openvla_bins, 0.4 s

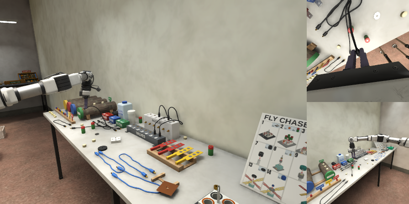R -485 34 1424, -9 98 18, 29 20 -94, 13. Base. Camera 504, -4 -97 -22

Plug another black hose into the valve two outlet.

145 71 143 145 117 76 1 128 128 128
